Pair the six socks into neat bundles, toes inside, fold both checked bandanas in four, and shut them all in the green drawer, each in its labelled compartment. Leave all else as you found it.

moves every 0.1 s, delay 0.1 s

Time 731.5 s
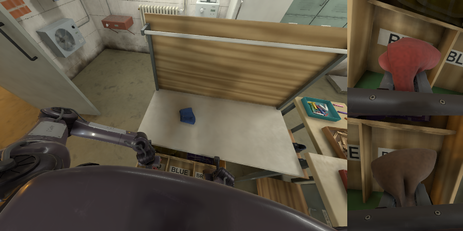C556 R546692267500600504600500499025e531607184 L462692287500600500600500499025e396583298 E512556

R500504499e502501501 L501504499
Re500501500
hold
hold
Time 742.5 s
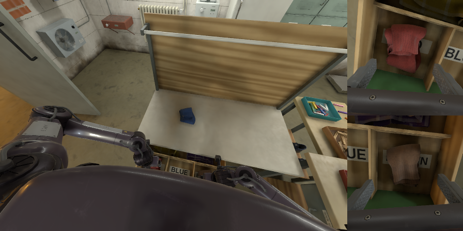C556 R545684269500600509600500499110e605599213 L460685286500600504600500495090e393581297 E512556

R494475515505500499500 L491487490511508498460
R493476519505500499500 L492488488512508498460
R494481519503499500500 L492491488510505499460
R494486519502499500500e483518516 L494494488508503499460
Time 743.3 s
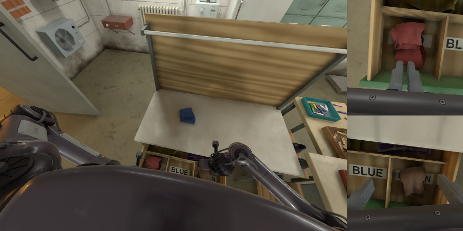C556 R540669284500598518600500500110e599606227 L455678277506596528598500481007e385574292 E512556

R495494517500499500500e508483544 L494499490507500499500e502527483
R494492522e504482544 L492500487508500499500e508534483
R493491527500499500500e499482545 L492500485510500498500e510536478
R493491529499499500500e496483540 L494500484510500498500e501532465
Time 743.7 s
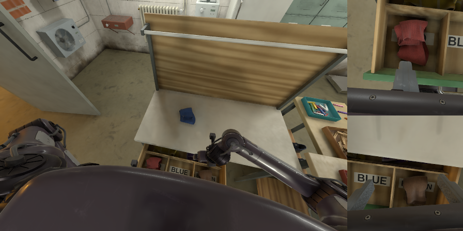C556 R537666294500598518600499501110e603599247 L451678271508592538598500481000e386584287 E512556

R493491527500498500500e494486532 L495500485509499498500e488521450
R493492524e494489526 L493500487509499499500e482509447
R493492522500499501500e493489524 L492499487509500499500e485503453
R492492527e492484528 L493500486509500498500e488500456
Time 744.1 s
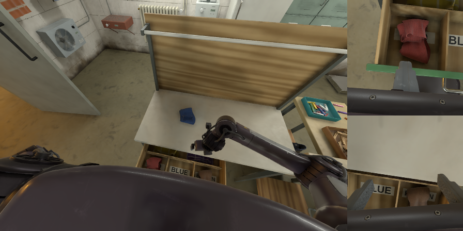C556 R534663306500598518600499504110e601592262 L448678265509586549598500481000e383594267 E512556

R490491535500498500500e489477535 L493501484510500498500e491499454
R489492541500498500500e485472538 L492501483510500498500e495498458
R489494542499498500500e483470536 L493502483509500498500e498499465
R490496541499498500500e479470534 L495504486507500499500e501500473
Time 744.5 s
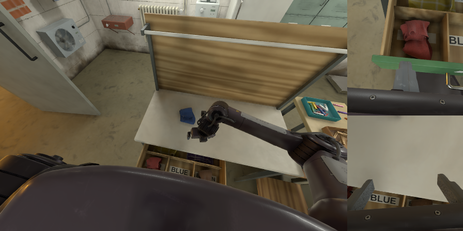C556 R529660322499599517600500506110e596583276 L445679259511578561598500481000e380594248 E512556

R490498542499498500500e476477529 L497504489506500499500e502500478
R490499542498498500500e472487523 L498504490506500499500e503501481
R490499542e469493520 L497505490506500499500e504501482
R491499541499499500500 L498506491506500499500e505502484
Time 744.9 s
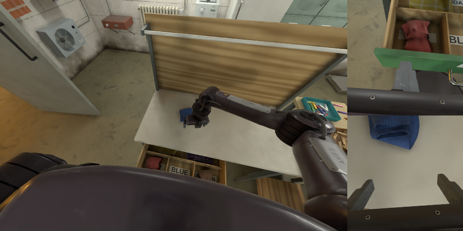C556 R525659338499599514600499509110e585573289 L444681255512573568598501481000e381594238 E512556

R492501538499498500500 L498507492505500499500e506503486
R493503534499498500500 L499509495505500499500e506504486
R495505530499499500500 L500512498505500499500e507504485
R497506526 L501512499504500499500e508504486
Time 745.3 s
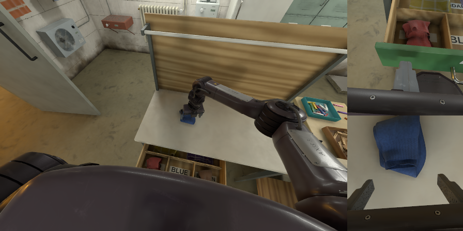C556 R520660357499599511599500511110e570571296 L443685252514566574598501481000e384595230 E512556

R498505521500499500500 L501512500503500499500e508504490
R499505514 L501510500503500500500e506504492
R500503509 L501506500502500500500e504502493
R500501504 L501503499e502500496
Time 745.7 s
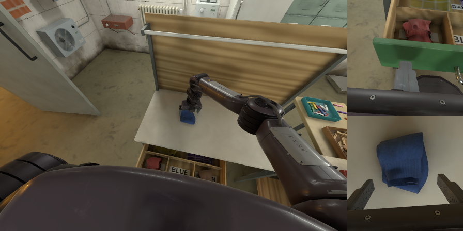C556 R519663366499599511599500513110e557570298 L443690252514562577598501481000e388597225 E512556

R501499501500500500500
hold
hold
hold
hold
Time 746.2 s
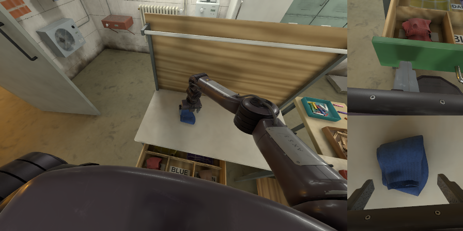C556 R519663367499599510599500513110e554570298 L443690252514562577598500481000e388597224 E512556

hold
R501499498
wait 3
R500501499
R500504500
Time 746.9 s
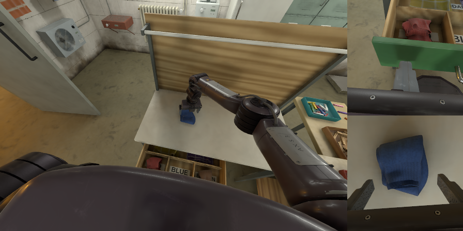C556 R519663367499599510599500512110e554570298 L443690252514562577598500481000e388597224 E512556

R500507501
R500510501
R500512501
R500514501
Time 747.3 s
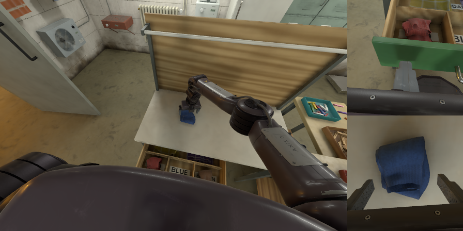C556 R519666368499599510599500513110e550572298 L443690252514562577598500481000e388597224 E512556

R500513501
R500509503501500500500
R500512499501499500500e481507493
R500514496e491508495
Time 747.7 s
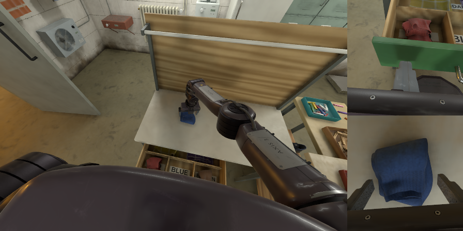C556 R519672369499599510599500512110e538574296 L443690252514562577598500481000e388597224 E512556

R503512497e492507495
R503507499500501500500e494504495
R503506497e496505496
R501505496e497504497
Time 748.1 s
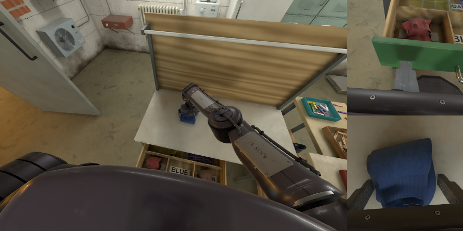C556 R519677369499599511599500513110e534577294 L443690252514562577598500481000e388597224 E512556

R501503498500500500500e524508501
R501501499e527508502
Re528509502
Re528509502
Re528509501
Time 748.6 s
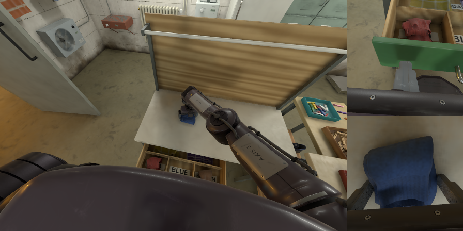C556 R519679369499599511599500513110e534578294 L443690252514562577598500481000e388597224 E512556

R501501498e528509501
Re528509501
Re524510500
Re523511500
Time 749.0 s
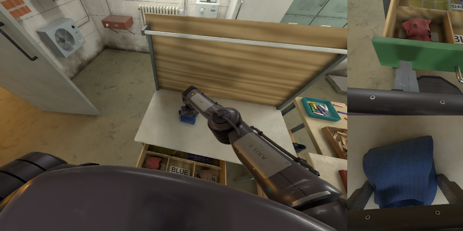C556 R519680369499599511599500513110e535578294 L443690252514562577598500481000e388597224 E512556

R501499498500500500500
hold
hold
hold
R501499498500500501497
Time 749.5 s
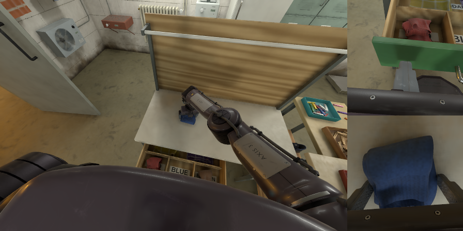C556 R519680369499599511599500513110e535578294 L443690252514562577598500481000e388597224 E512556

hold
hold
R501500498500500500496
R501500498500500500508
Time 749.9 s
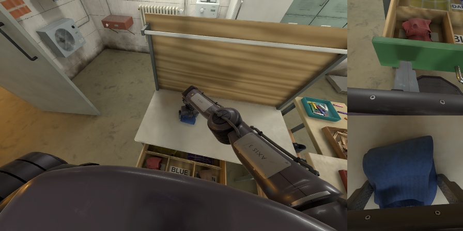C556 R519680369499599511599500513106e535578294 L443690252514562577598500481000e388597224 E512556

R500499498500500500497
hold
hold
hold
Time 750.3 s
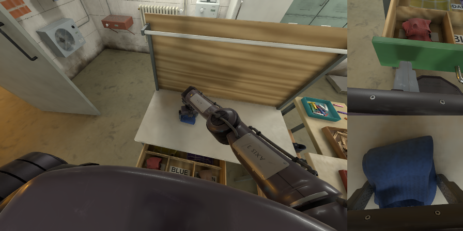C556 R519680369499599511599500513108e534578294 L443690252514562577598500481000e388597224 E512556

hold
R501499498501500501497
hold
R501499498500500500497
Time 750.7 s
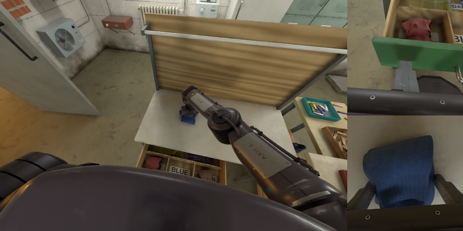C556 R519680369498599512599500512100e535578294 L443690252514562577598500481000e388597224 E512556

hold
R500499498500500500497
hold
R501499498500500501497
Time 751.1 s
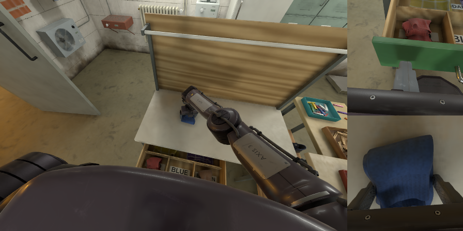C556 R519680369499599511599500512094e534578294 L443690252514562577598500481000e388597224 E512556

hold
R501499498500500500497
hold
R500500498501500500497
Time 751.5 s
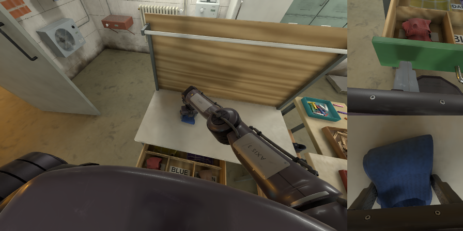C556 R519680369499599511599500512088e534578294 L443690252514562577598500481000e388597224 E512556

hold
R501499497500500501497
hold
R501499498500500500497
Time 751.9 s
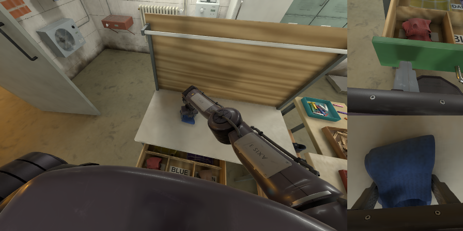C556 R519680369499599512599500512082e535578294 L443690252514562577598500481000e388597224 E512556

hold
R500500498500500500497
R501499498
R501499498500500501497
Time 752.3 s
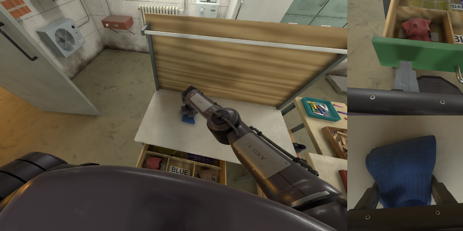C556 R519680369499599511599499513077e534578294 L443690252514562577598500481000e388597224 E512556

hold
R501499498500500500497
hold
R500499498500500500497
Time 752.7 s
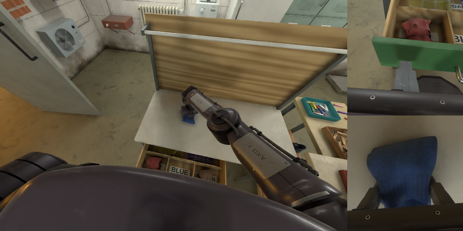C556 R519680368499599511599500512071e534578294 L443690252514562577598500481000e388597224 E512556

hold
R501499498501500501497
hold
R501499498500500500497
